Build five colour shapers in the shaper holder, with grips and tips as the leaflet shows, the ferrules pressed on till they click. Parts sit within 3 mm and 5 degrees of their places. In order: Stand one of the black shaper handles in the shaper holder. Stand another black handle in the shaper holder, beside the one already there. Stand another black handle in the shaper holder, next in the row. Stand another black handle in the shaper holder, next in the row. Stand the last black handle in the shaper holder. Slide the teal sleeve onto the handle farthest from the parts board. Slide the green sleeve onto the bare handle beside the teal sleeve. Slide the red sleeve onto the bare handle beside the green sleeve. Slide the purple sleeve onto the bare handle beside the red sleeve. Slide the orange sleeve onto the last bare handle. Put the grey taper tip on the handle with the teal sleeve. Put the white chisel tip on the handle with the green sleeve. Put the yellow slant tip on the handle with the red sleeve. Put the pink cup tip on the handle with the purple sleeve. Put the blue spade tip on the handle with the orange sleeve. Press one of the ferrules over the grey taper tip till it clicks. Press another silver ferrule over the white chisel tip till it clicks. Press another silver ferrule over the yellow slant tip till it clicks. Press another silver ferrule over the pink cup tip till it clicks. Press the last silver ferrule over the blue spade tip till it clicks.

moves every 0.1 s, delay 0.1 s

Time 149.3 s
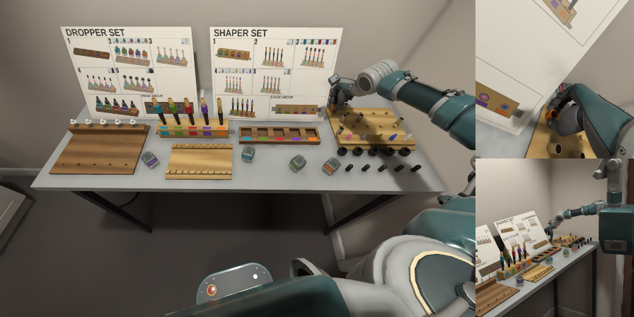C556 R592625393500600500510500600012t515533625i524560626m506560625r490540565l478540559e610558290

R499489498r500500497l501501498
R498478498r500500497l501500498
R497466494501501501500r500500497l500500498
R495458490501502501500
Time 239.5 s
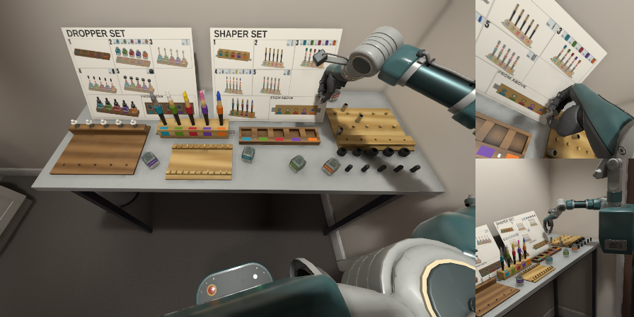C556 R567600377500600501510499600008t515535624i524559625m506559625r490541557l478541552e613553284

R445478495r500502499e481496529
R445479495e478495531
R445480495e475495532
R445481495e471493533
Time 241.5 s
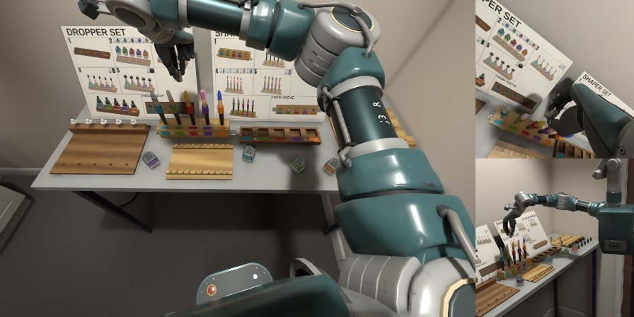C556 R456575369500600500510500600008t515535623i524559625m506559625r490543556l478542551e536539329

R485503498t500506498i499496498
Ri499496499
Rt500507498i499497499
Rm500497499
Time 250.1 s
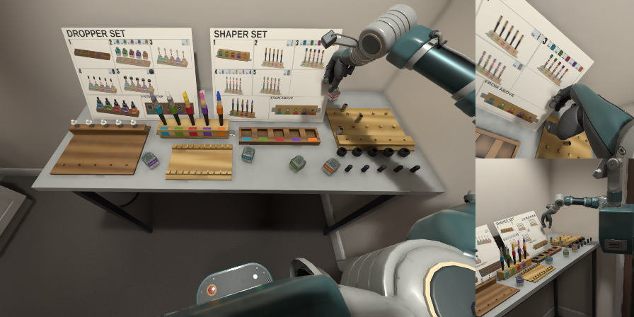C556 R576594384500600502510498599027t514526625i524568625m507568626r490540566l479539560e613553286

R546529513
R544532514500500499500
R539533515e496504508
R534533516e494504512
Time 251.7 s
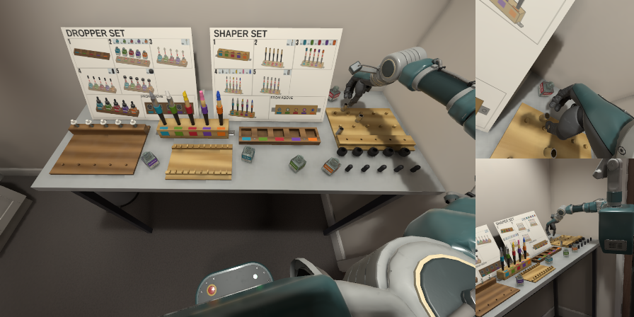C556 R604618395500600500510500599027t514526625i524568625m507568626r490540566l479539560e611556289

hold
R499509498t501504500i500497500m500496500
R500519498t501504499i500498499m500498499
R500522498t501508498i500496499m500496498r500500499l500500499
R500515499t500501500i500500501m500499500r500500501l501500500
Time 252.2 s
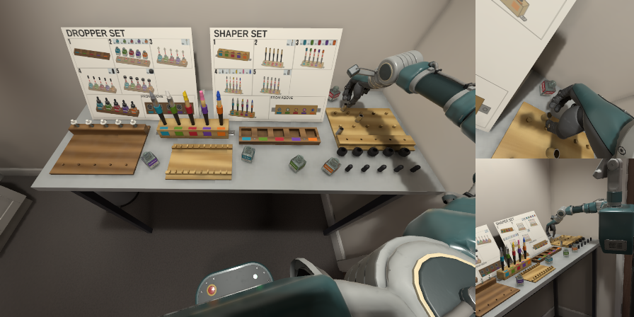C556 R604621395500600500510500599022t515529624i524566625m507566625r490540566l479539560e610557289

R498507499t500504499i500498500m500497500r500500499l500500499
Rt501508498i499496499m500496499r500500497l500500498
Rt500499500i500498500m499500500r500500501l500500501
R499499498t500502500i500498500m500499500r499500500l500501500
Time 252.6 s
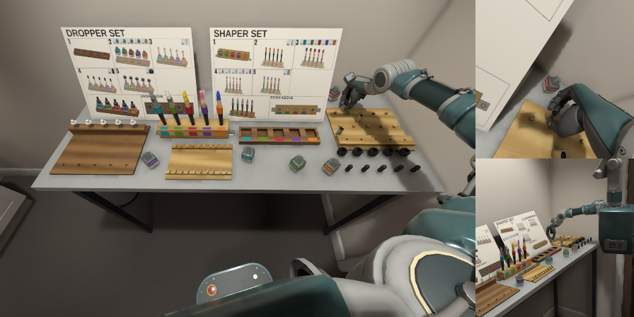C556 R604626395500600500510500599013t516535623i523563625m507562624r490540564l479539558e610558290

Rt500506498i500495499m500497499r500501498l501501498
R499497498t501511497i499494498m500495498r500500497
R499489499i499494498r500500497l501500498
R498480498m500496499r500500497l500500498
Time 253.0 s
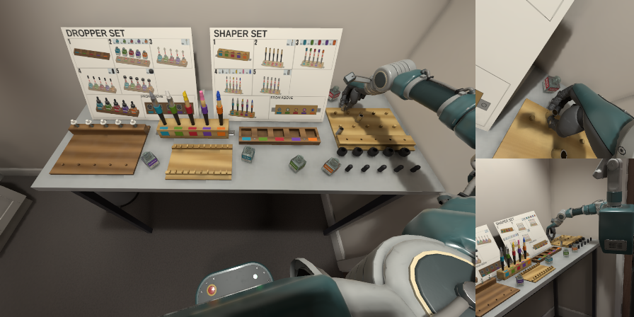C556 R604625395500600500510500599010t515536623i524561625m506561624r490541563l479540557e610558290

R494471495m500495499l500500498
R488467491500501500500i499494499r500500497l500500498
R479463487500502501500t501509497l500501498
R470463484i499493498r500501497l500501498
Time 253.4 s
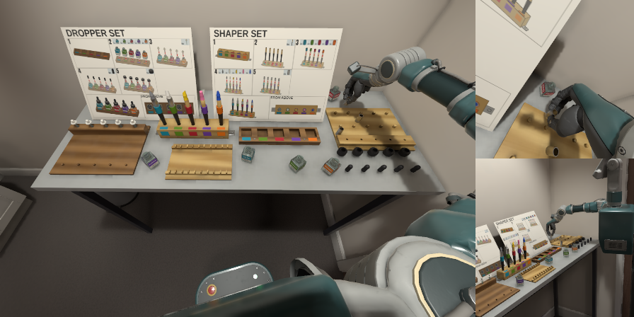C556 R602616394500600500511500599009t515536623i524561625m506560624r490540560l479540554e612556287

R463464481501501501500
R457466481501501500500t501510497m500495498l500501498
R454469481500502500500r499501499
R451472483
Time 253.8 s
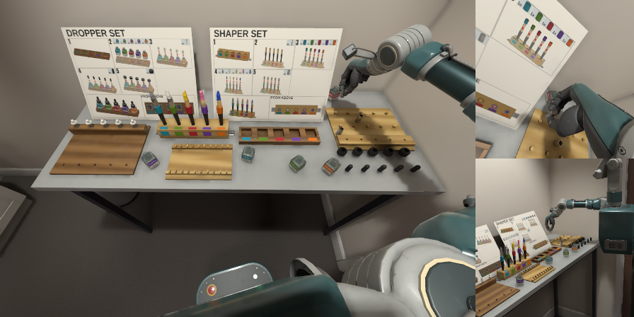C556 R588601387499600502513498599009t515536623i524560625m506560624r490541557l478541552e614554283

R449475484
R448476485500500501500r500501499
R447478485
R446480486
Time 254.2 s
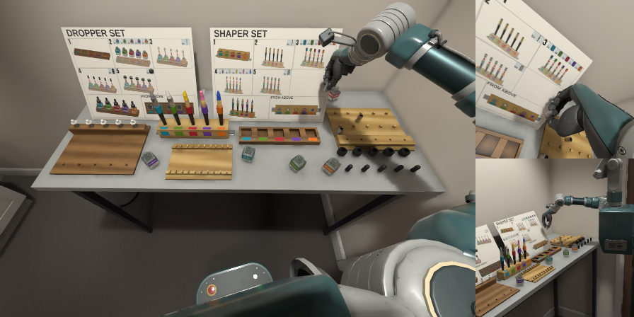C556 R569591381499600502514498599009t515536623i524560625m506560624r490542556l478542551e612553286

R445482487
R445483489
R445484489
R444485490e475483528
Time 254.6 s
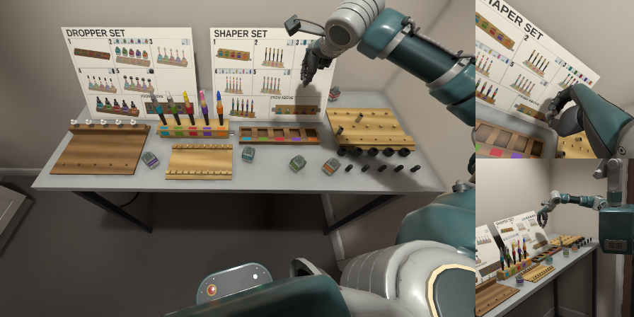C556 R547584376499600502514498599009t515536623i524560625m506560624r490543556l478542551e606552296

R443486491e472480529
R443487491499499500500e469484529
R443490491
R443491493499499500500
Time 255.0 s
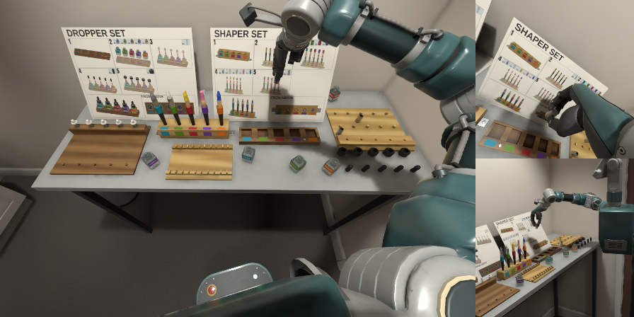C556 R525578372499600502514499599009t515536623i524560625m506560624r490543556l478542551e595546308

R442491494500499500500
R442493494500499499500e457492525
R442494494500499499500e455490522
R442496494e451492520
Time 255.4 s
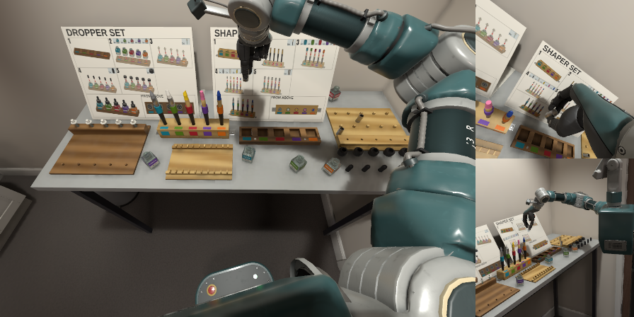C556 R502575370499600501513499599009t515536623i524560625m506560624r490543556l478542551e578542320

R442498495500499500500e450495517
R443500496500498500500e449497514
R444502497e451497510
R448505496500499500500
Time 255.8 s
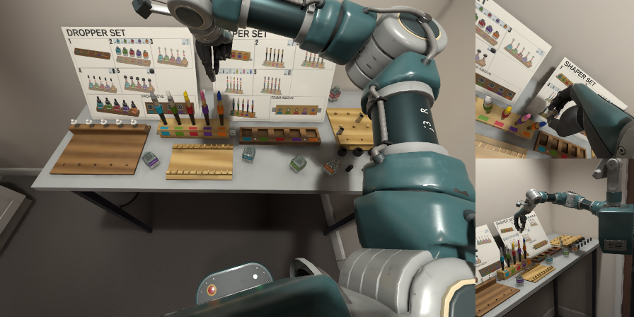C556 R479574369500600500511500599009t515536623i524560625m506560624r490543556l478542551e558539327

R458506497
R470506497
R485503498
R495501498
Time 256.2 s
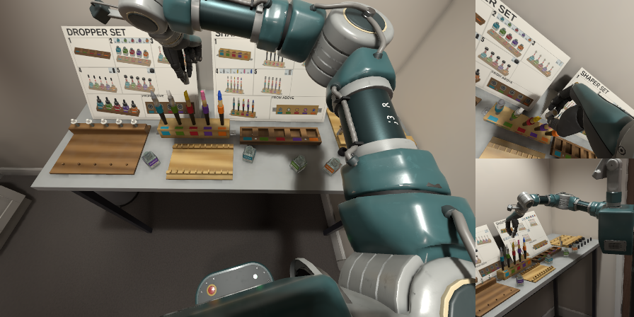C556 R462576368500600500510500599009t515536623i524560625m506560624r490543556l478542551e542539329

hold
hold
hold
R499507497503500501500
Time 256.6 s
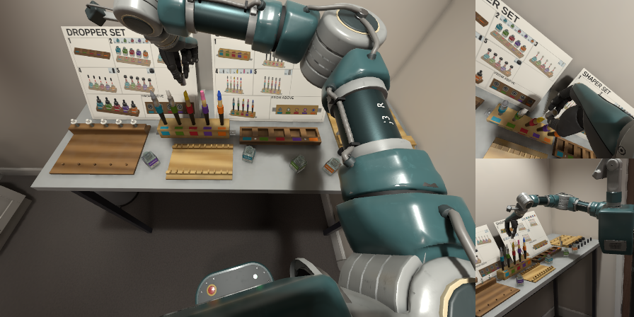C556 R461576368500600500510500599009t515536623i524560625m506560624r490543556l478542551e540540329

R499514495505500502500
R500518496504500502500
R500518498502500501500
R499520498
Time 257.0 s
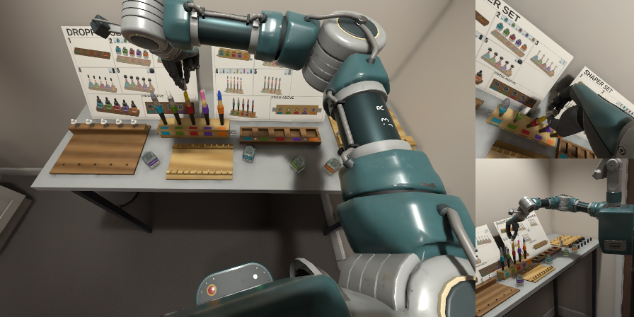C556 R461581367498600505510495599009t515536623i524560625m506560624r490543556l478542551e542542329

R499520498e500509501
R499520499e500508501
R500518499e501507500
R500517498
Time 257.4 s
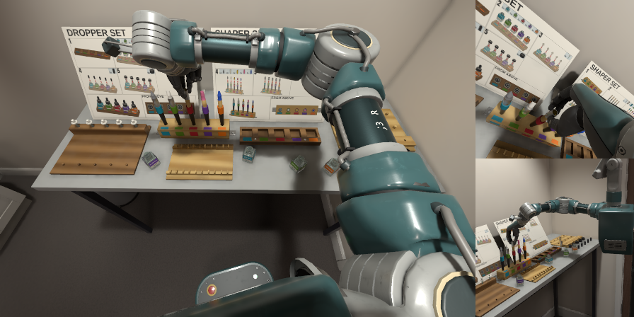C556 R461590367498600505510495599009t515536623i524560625m506560624r490543556l478542551e543547330

R500514498
R499510499
R499510499
R499506499
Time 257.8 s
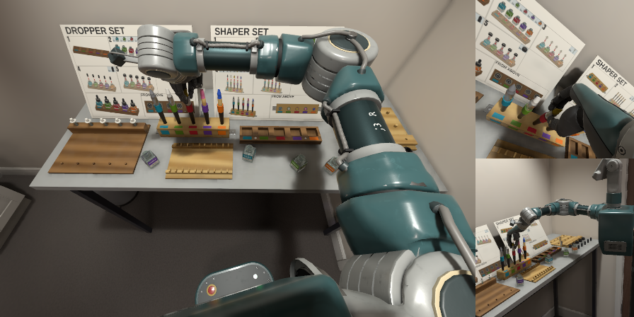C556 R461594367498600505510495599009t515536623i524560625m506560624r490543556l478542551e543548330

hold
hold
R500501499
R500497498
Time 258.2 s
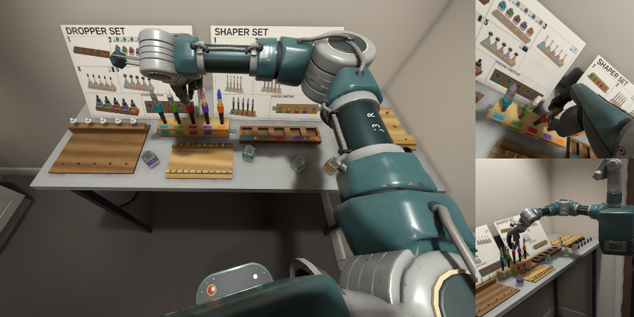C556 R461595367497600506510495599008t515536623i524560625m506560624r490543556l478542551e543548330

R500494498
R499492499
R499493499
hold
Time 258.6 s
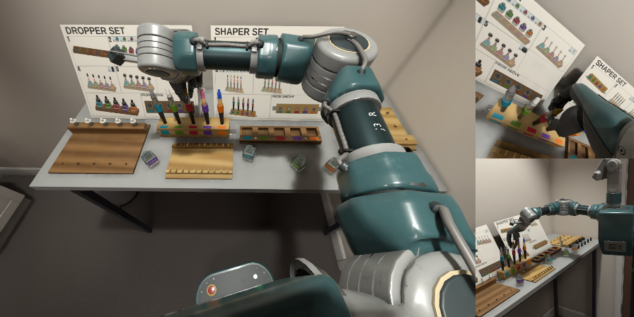C556 R461592367498600505510495599009t515536623i524560625m506560624r490543556l478542551e543548330

hold
Rt502511496r500501500
hold
hold
hold
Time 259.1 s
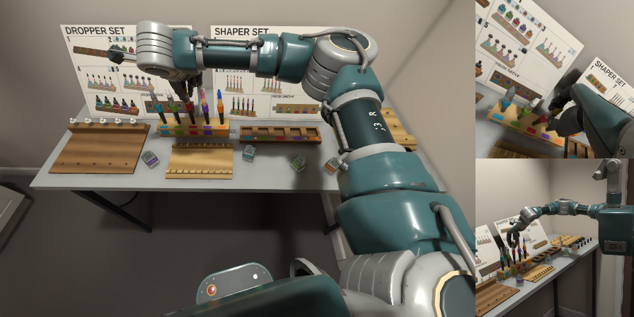C556 R461592367498600505510495599009t516536623i524560625m506560624r490543556l478542551e543547330

hold
hold
R500504498500503500500
R500507498500506500500t501508498i499496499m500497499
R499506499500506499500t500503500i500499500m500499500
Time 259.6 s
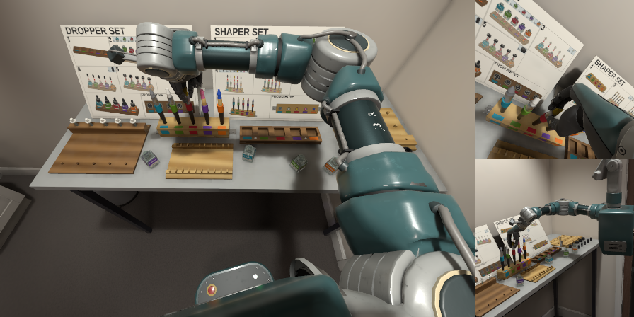C556 R461593367498600505513495599009t516536623i524560625m506560624r490543556l478542551e543548330

R499502499t500499500i500501500m500501500
Rm500501500
Rt500498500i500502500m500502500
Rt500498500i500502500m500503500
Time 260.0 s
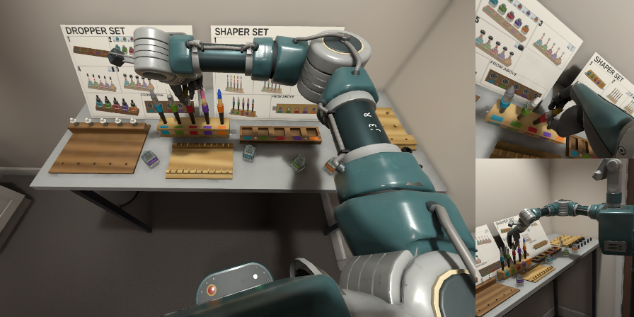C556 R461594367499600505517495598012t516534623i524562625m506561624r490543556l478542551e541548330

Rt500494500i500505500m500506500r500499501l500499501
R499499499t500494500i500505500r500500503
R499497499t500494501r500498506l501498505
R499485499m500502501r500499503l501499504
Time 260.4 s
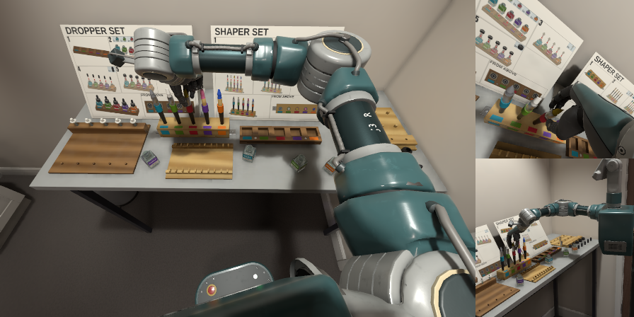C556 R461594367499600505517495598023t516529624i524567625m507567625r490543558l478541552e541548330

R499472499r500497504
R500465498t500499500r500498504l500500502
R502467498500499500500e502482498
R509473500l500500502
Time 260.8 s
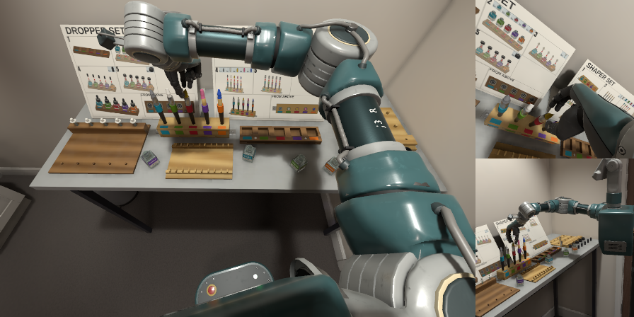C556 R461584367499600505517495598027t515526624i524568625m507568625r490539564l478540557e541544330

R519480501r500501501
R534487502499499500500r500501501l500500502
R546491503
R554495503499499500500r500500501e550502491
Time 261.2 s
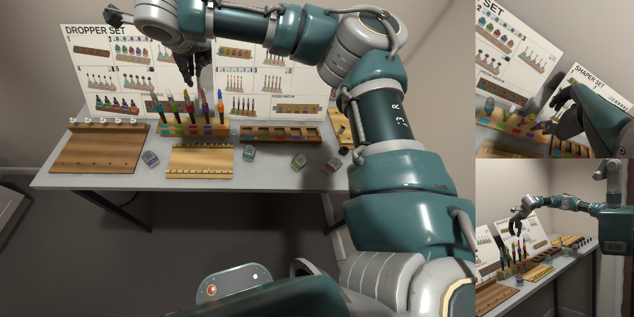C556 R471576368498600505515496599027t515525624i524568625m507568625r490540565l478540559e548540329

R556498503e552502487
R557500503e551504484
R557503504499499499500e550507481
R557505504e548508478
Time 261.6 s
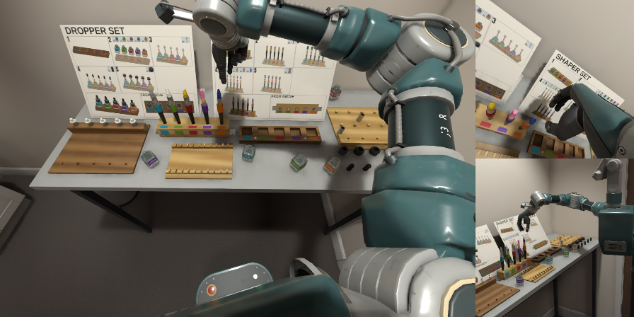C556 R494576370498600504514496599027t515525624i524568625m507568625r490540566l478540559e569541324

R557506504e546508475
R557506503e545510472
R557507503e543508469
R557509504499499499500
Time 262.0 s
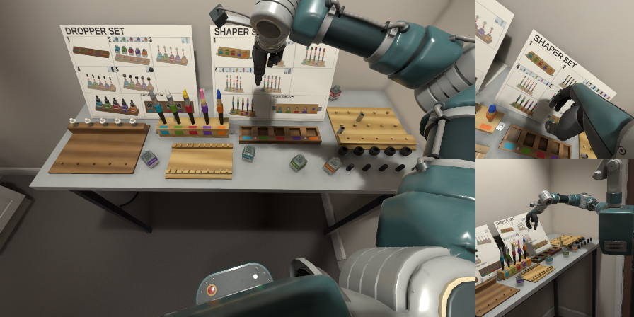C556 R517579372499600503514497599027t515525624i524568625m507568625r490540566l478540559e588544314

R557510503
R556511504
R556512503
R556513503500500500500
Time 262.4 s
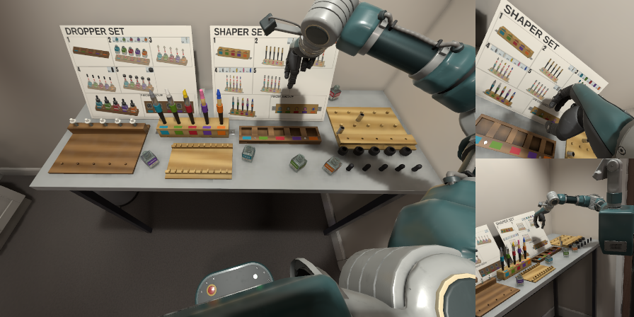C556 R540583374499600502512498599027t515525624i524568625m507568625r490540566l478540559e603548301

R556514503
R555515504500499500500
R555517504
R554519503
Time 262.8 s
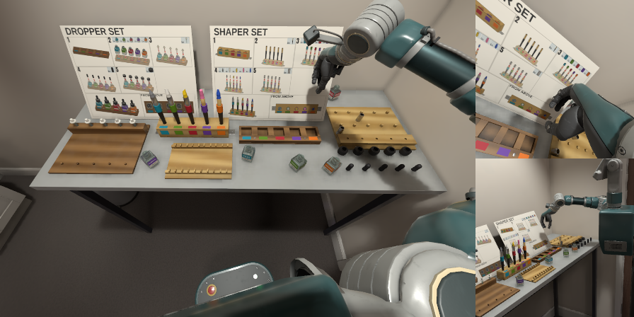C556 R563589376499600501511499599027t515525624i524568625m507568625r490540566l478540559e612551287

R554520503500500499500
R553522503
R553524503499500499500
R551526502
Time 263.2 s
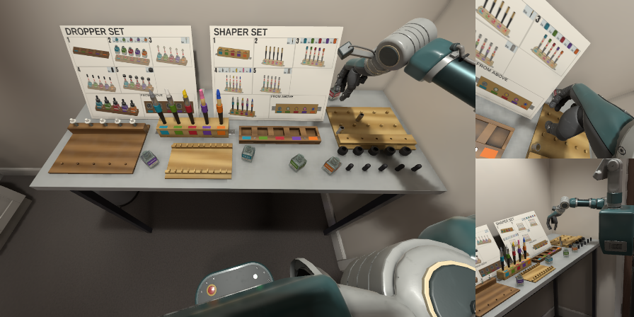C556 R585598378499600501511499599027t515525624i524568625m507568625r490540566l478540559e617553278

R550527502
R547529502
R544528502500499500500
R534524502
